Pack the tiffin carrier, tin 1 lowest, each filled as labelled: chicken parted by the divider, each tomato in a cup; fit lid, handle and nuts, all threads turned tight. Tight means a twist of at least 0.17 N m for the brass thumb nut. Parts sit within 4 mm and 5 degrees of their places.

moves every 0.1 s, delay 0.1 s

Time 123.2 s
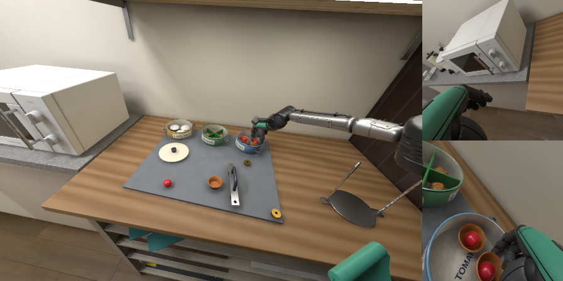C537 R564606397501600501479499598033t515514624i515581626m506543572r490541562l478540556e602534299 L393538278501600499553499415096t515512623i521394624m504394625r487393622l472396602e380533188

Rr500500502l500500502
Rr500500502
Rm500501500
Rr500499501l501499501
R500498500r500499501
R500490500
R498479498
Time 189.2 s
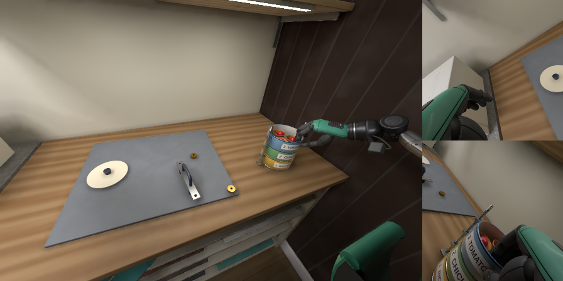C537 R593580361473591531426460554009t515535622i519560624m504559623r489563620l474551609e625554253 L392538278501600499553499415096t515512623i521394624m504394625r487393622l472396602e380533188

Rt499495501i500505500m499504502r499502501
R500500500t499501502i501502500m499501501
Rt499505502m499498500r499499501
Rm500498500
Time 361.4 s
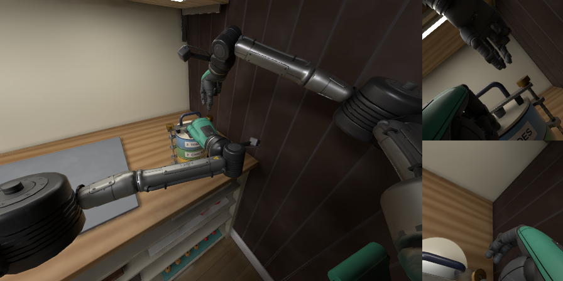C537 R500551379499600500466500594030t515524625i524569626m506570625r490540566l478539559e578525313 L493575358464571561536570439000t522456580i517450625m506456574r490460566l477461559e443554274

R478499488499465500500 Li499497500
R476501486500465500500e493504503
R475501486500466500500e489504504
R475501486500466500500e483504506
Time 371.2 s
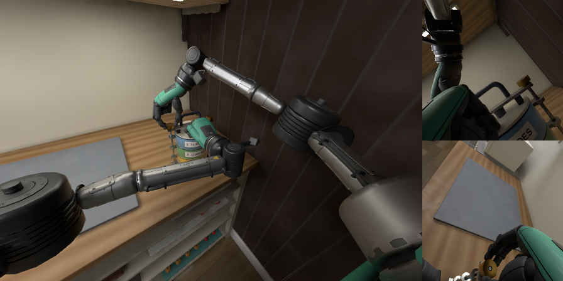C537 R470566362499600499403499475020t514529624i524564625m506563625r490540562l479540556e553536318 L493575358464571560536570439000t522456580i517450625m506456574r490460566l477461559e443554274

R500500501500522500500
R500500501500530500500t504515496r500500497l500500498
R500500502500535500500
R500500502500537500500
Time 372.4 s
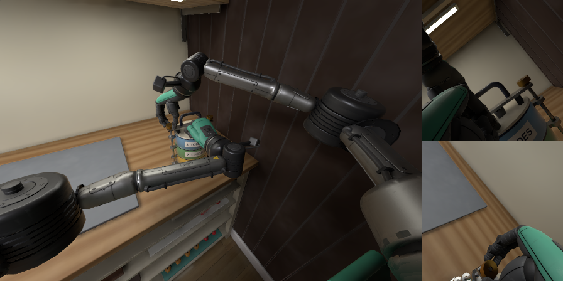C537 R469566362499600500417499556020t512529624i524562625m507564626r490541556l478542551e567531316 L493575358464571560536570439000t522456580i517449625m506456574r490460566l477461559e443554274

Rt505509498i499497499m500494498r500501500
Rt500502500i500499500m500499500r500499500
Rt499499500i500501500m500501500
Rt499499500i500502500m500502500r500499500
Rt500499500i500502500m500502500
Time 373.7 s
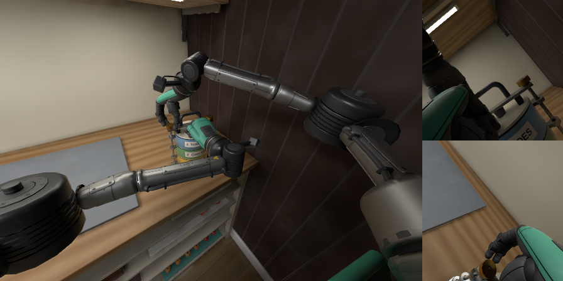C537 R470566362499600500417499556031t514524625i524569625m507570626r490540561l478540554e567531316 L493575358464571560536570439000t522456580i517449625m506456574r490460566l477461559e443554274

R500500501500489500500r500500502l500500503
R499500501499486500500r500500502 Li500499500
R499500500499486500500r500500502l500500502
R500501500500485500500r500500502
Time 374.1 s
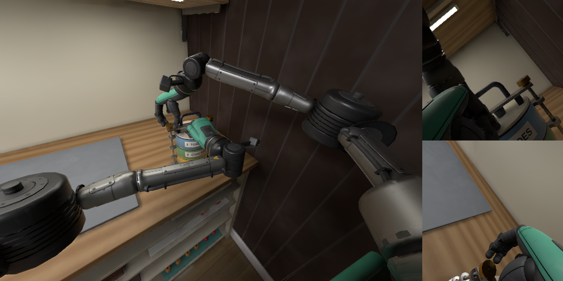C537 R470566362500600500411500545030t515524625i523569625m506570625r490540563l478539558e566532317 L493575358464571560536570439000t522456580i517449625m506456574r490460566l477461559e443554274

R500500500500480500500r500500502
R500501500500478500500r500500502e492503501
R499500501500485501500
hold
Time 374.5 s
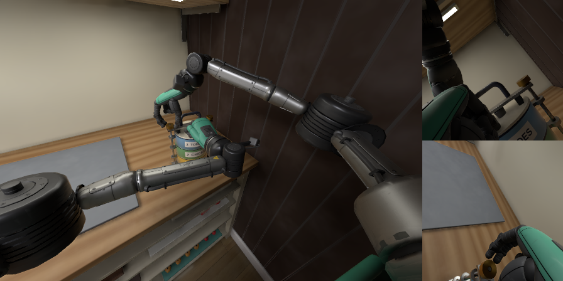C537 R469566362499600500402500521030t515524625i523569625m506570625r490540565l478539559e563534317 L493575358464571560536570439000t522456580i517450625m506456574r490460566l477461559e443554274

R500500500
hold
Li499498500
hold
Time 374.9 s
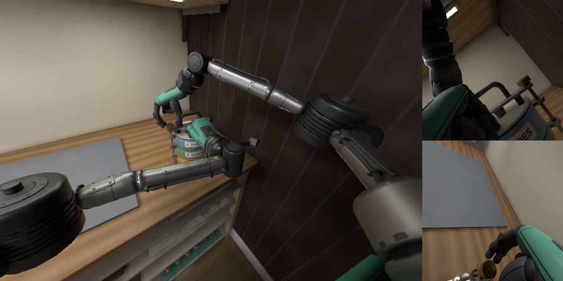C537 R469566362499600500401499516030t515524625i523569625m506570625r490540566l478539559e563534317 L493576358464571560536570439000t522456580i517450625m506456574r490460566l477461559e443554274

R500500500500500499500t500505500i500496500m500496500
Rt500506500
Rt500506500i500496500m500496500
Rt500501500i500495500m500496500
Ri501500500m500496500
Rm500496500
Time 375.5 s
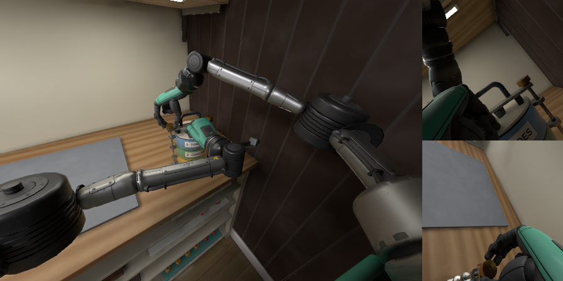C537 R470566362500600500401500516023t515527625i524565626m506564625r490540566l478539559e563534317 L493576358464571560536570439000t522456580i517450625m506456574r490460566l477461559e443554274

R500501500t501513497i499494499m500497499r500500499
R500503500t503526492i498488497m500492496r500500497l501500498
R500504500t502523493i498490497
R499505501i498490496r500500497l501500497
R499505501500502499500t503525491i498488496m500490496r500500497
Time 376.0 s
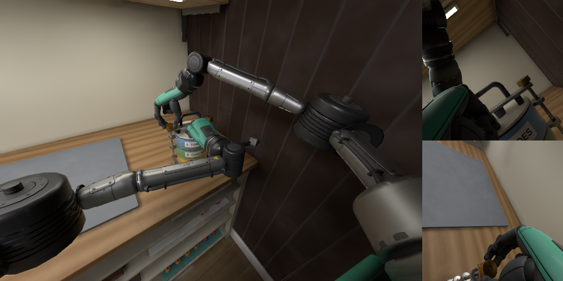C537 R470566362499600500401499516019t514530625i524564626m506563625r490540564l479540558e563534317 L493576358464571560536570439000t522456580i517450625m506456574r490460566l477461559e443554274

R499506501500507499500t504529488i498486495m500489495r500500497l501500498
R499506501500513499500t505533486i498484495m500487495r500500497l500500498
R499506501500519500500t505536484i497483494m499486494r500500497l500500498
R499506501500524500500t507537483i497482494m499485493l500500498
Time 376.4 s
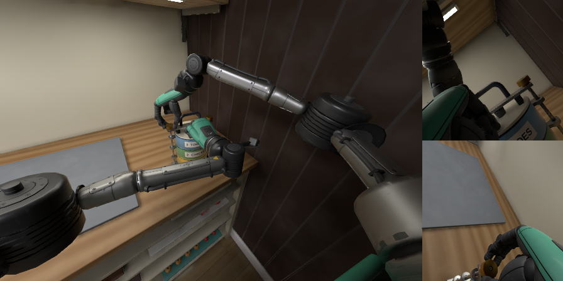C537 R469566362500600500404500528018t513530624i524563625m507563624r490540560l479540555e564533317 L493576358464571560536570439000t522456580i517449625m506456574r490460566l477461559e443554275

R500506501500527500500i497483494r500501497l500501498
R500505502500524500500t511537483m499484493l500501498
R500505503499514500500
R500505503t515536483m499483492r499501499l500501499
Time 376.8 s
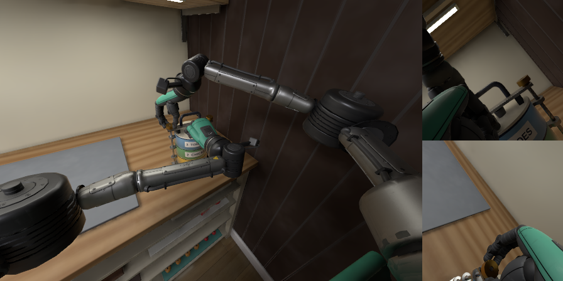C537 R469566362499600501417499556016t507531624i525561625m506564624r490541557l479541552e567531317 L493576358464571561536570439000t522456580i517449625m506456574r490460566l477461559e443554275

hold
R500505503500501499500t516537482r500501499l500501499
hold
hold
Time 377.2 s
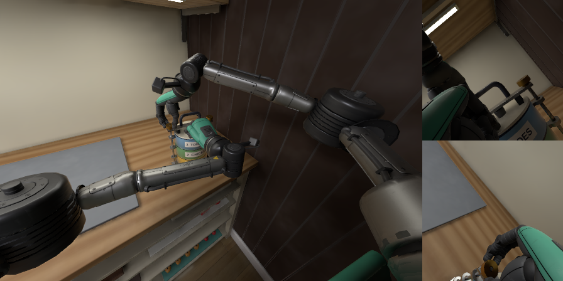C537 R469566362499600500418499558017t509531624i525561625m507564624r490542557l478541552e566531317 L493576358464571560536570439000t522456580i517449625m506456574r490460566l477461559e443554275

R500504502t513532487i497487495m498486494r500501500
R500502502t506514496i498494498m499494498 Li500499500
R500501502t499500500i500499500m501500500r500499500
R500499502t499499500i500501500m501501500r500499500
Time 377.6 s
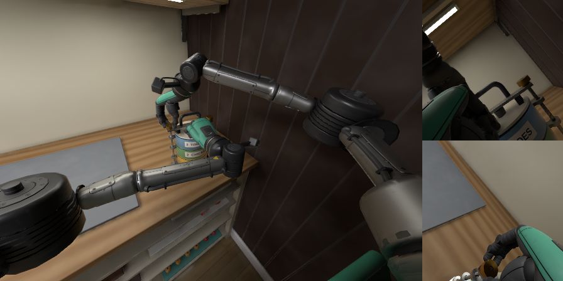C537 R469566362500600500418500558018t510530624i525562625m507564624r490542556l478542551e566531317 L493576358464571560536570439000t522456580i517449625m506456574r490460566l477461559e443554274

Rt500499500i500502500m500502500
Rt500499500i500502500m500502500
Rt501496500i500504500m500504500l500500501
Rt503495500i499505500m500504500r500499504l500499501
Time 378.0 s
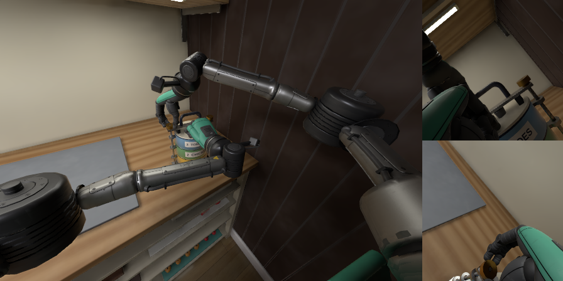C537 R469566362500600500419500558023t509527624i525564625m507566625r490541556l478542551e566531316 L493576358464571560536570439000t522456580i517450625m506456574r490460566l477461559e443554274

Rt504497500m499502500l501498505
Rt504499500r500499507l500499503
Rl501498504
Rt502501500r500500504l501498503
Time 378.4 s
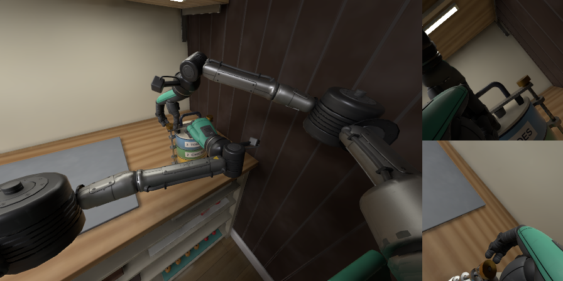C537 R470566362500600500419500558031t513524624i524569625m507569625r491540562l478540555e566531316 L493576358464571560536570439000t522456580i517450625m506456574r490460566l477461559e443554274

hold
R499500499r500500502l500500502 Li499498500
hold
hold
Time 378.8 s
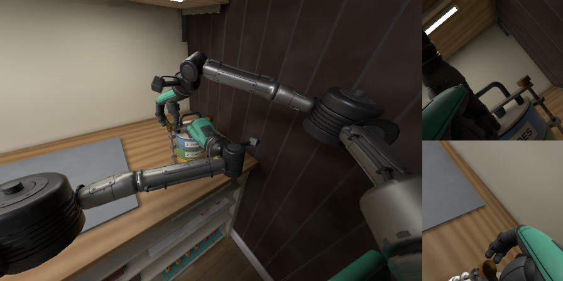C537 R469566362500600500419500558030t515524624i524569625m506569625r491540565l479538558e566531316 L493576358464571560536570439000t522456580i517450625m506456574r490460566l477461559e443554274

Rl500500501
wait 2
R500501501t500504500i500496500m500496500
Re502497499
Rt500504500i500496500
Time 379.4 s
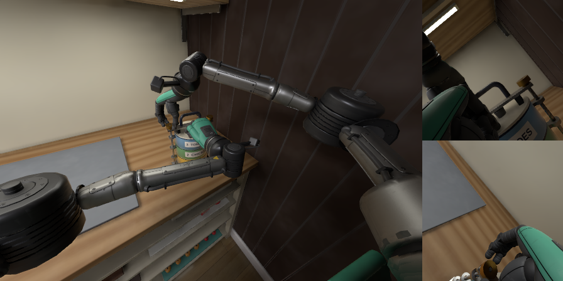C537 R469566362500600500419500558025t515526624i524566625m506566625r491540566l479539559e566531316 L493576358464571560536570439000t522456580i517450625m506456574r490460566l477461559e443554274

Rt500499500i500496500m500496501
Ri500496500
Ri500496500m500501500
R500502501t501508498i499498499m500497498
R500503501t502523494i498491497m499491496r499501498l500501498
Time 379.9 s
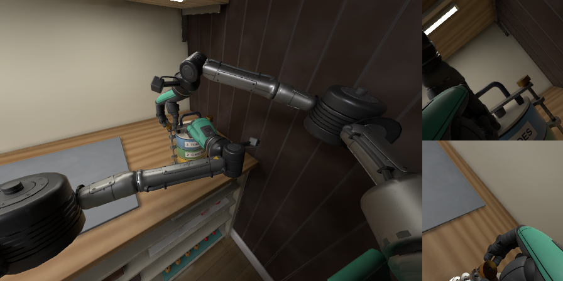C537 R469566362500600500419500558024t515525624i524563625m506565625r491540566l479539559e566530316 L493576358464571560537570439000t522456580i517450625m506456574r490460566l477461559e443554274

R500504501t503528491i498488496m499487495r500500497l501500497
R500505501t502528490i498487495l501501497
R500505501500505500500t503530488i498486495m500487494r500500497l501501497
R500505501499510500500t503533486i497484494m500485493r500500497
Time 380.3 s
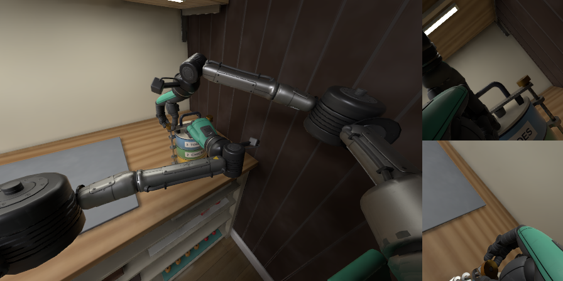C537 R469566362500600501419499558019t516529624i524562625m506563624r491540563l479539556e566530317 L493576358464571560536570439000t522456580i517449625m506456574r490460566l477461559e443554275

R500505502499518500500t503535485m499484493l500500498
R500505502500523500500r500500497l500500498
R500505502500526500500l500500498
R501505503500526500500
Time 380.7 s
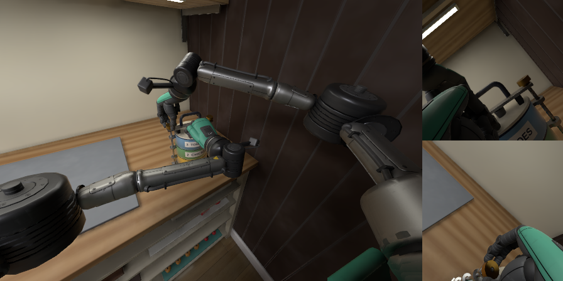C537 R469566362499600500439499579017t510529624i524560624m505564625r490540559l479540553e565529317 L493576358464571561536570439000t522456580i517449625m506456574r490460566l477461559e443554275

R502505503500518499500t510534485i498487495m500482492r500501498l500501498
Re496496500
hold
Rt513534485m499481491r499501499l500501499
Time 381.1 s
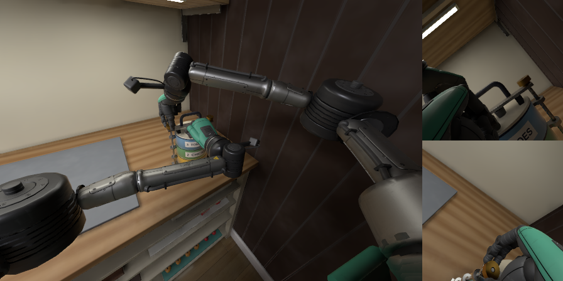C537 R469566362499600501451499587017t509530623i524559624m506564625r491541557l479541551e563527317 L493576358464571561537570439000t522456580i517449625m506456574r490460566l477461559e444554275

hold
Rt511530489i497489496m499484493
R502504503t504513497i499495499m500493498
R502502503t499500500i500500499m501500500r501499501l500499500
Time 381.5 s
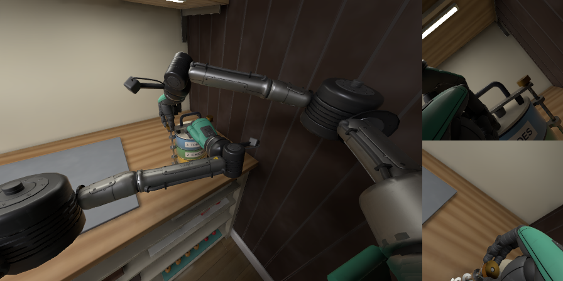C537 R469566362499600501451499587018t511529624i524560624m505564625r490542557l478542551e563527317 L493576358464571561537570439000t522456580i517449625m506456574r490460566l477461559e443554275

R502500502t499499499i500500499m501501500
R502499502t499499500i500501500m500502500 Li500499500
Rt499499499i500502500m500502500
Rt500496500i500504500m499504500l501500501
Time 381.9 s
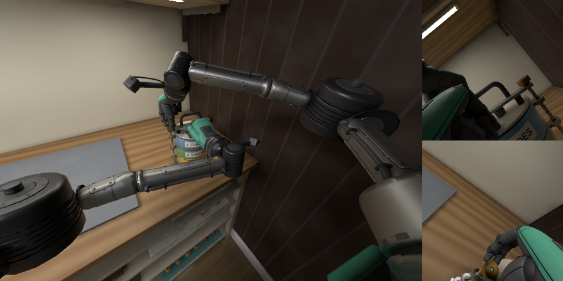C537 R469566362500600500452500588023t510526624i525562624m506566625r491541557l478541551e563527316 L493576358464571560537570439000t522456580i517450625m506456574r490460566l477461559e444554274

Rt502496500i499507500m500504500r499500503l501499503
Rt504498501i499507501m500502500r499499504
Rt504500501r500498504l500499506
Ri500501500r500500505
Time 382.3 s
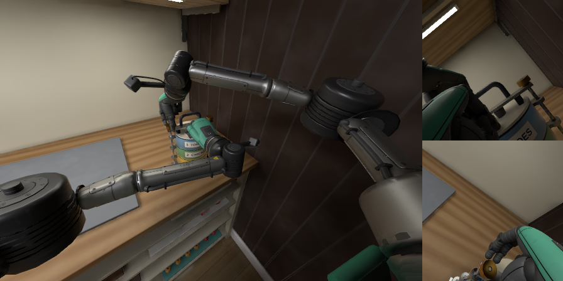C537 R469566362500600500452500588031t512523624i524569625m506570625r490540561l479540554e563527316 L493576358464571560537570439000t522456580i517450625m506456574r490460566l477461559e443554274

Rt502501500l500500502
Rr500501503l500500502
Ri500500501
R500500501499499500500r500500501
R500500501499497500500l500500501
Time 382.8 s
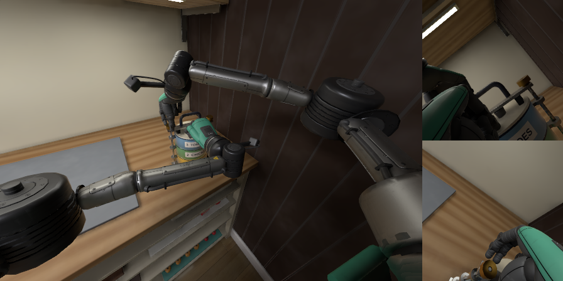C537 R469566362500600500452500588030t515524624i524569625m506570625r490540565l478539558e563527316 L493576358464571560537570439000t522456580i517450625m506456574r490460566l477461559e443554274

R500500500500494500500
R500500500500489500500
R500500500500482500500
R500500501500474500500
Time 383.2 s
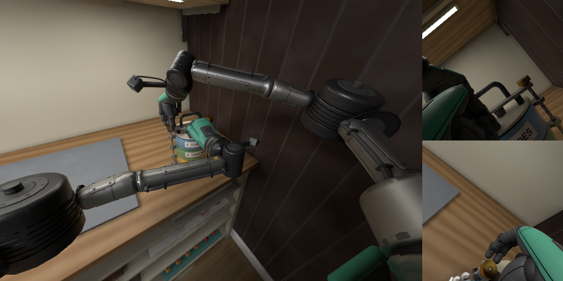C537 R469566362500600500445500583030t515524624i524569626m506570625r490540566l478539559e564527316 L493576358464571560537570439000t522456580i517450625m506456574r490460566l477461559e443554274

R500500501500467501500
R500500501500464501500e503510501
R500500501500464500500 Li499499500
R500500500500466500500
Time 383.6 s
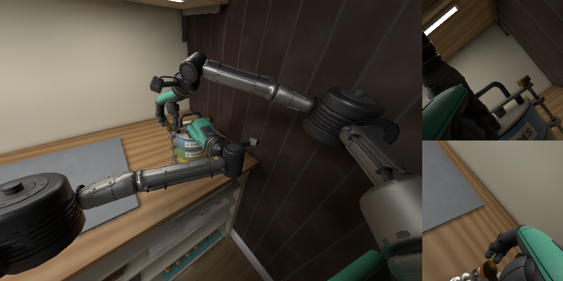C537 R469566362500600500413500549030t515524624i524569626m506570625r490540566l478539559e566532317 L493576358464571560536570439000t522456580i517450625m506456574r490460566l477461559e443554274

R499500500500473500500
R500500500500484501500
hold
hold
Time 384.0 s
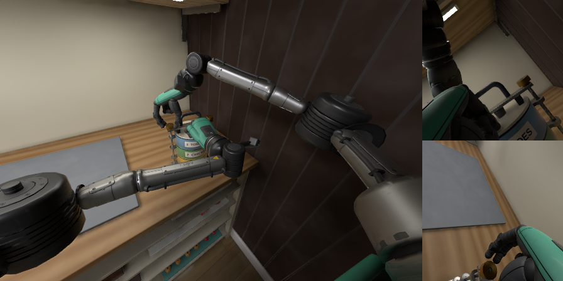C537 R469566362499600500402499520030t515524624i524569626m506570625r490540566l478539559e563534317 L493575358464571560537570439000t522456580i517450625m506456574r490460566l477461559e443554274

R500500501
Rt500501500i500497499m500499500 Li499498500
R500501501500501499500t500504500i500493499m500495500
R500501501i500494500
R500501501500501499500t500504500m500495500
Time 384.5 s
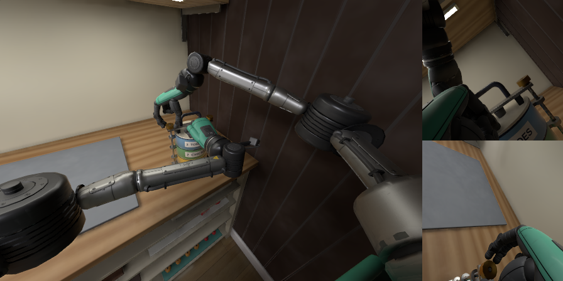C537 R469566362499600500402499520027t515525624i524566625m506568625r490540566l478539559e564534317 L493575358464571560536570439000t522456580i517450625m506456574r490460566l477461559e443554274

Rt500499500i500501500m500495500
Rt500501500i500499500m500499500
Rt501512497i499493498m500495498r500500499
R500502500t502525492i498487496m499490495r500500497l501500497
R500503500t503527490i498486495m499488494
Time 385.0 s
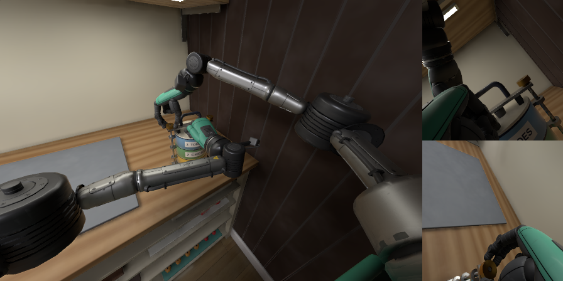C537 R469566362500600500402500521021t515528624i524563625m506564625r490540565l478539559e563534317 L493575358464571560536570439000t522456580i517449625m506456574r490460566l477461559e443554274

R500504501t503527491m499488495r500500497
R500505501t503530488i497485495m500486494r500500497l501501498
R499505501500504500500t503533486i497484494m500485493l501501498
R500506501500509500500t504536484i496482493m500484493r500500497l500500498e506496499
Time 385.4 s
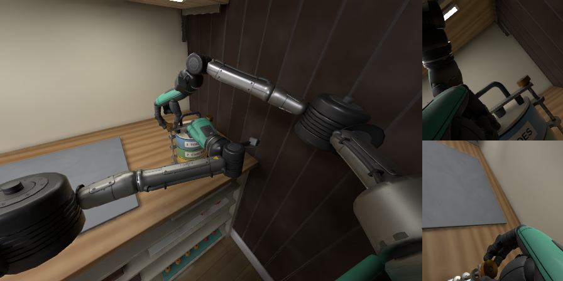C537 R469566362500600500402500521018t515529624i524562625m506563624r490540561l479540556e563534317 L493576358464571560536570439000t522456580i517449625m506456574r490460566l477461559e443554274

R500506501500516499500r500500497l500500498
R500506502500522499500l500500498
R500506502500526500500m499483492r500501498l500501498
R500506503500527500500
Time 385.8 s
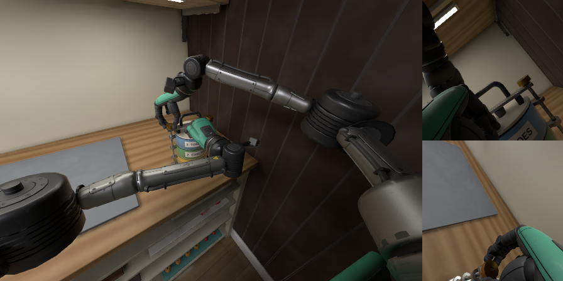C537 R469566362500600501412499547018t510530624i523560625m506564625r491540558l479540553e566531317 L493576358464571561536570439000t522456580i517449625m506456574r490460566l477461559e443554275

R501505503499519500500t510535484r499501499l500501499 Li500499500
hold
R501505504500503499500t513535484m500482492r499501499l500501499
hold
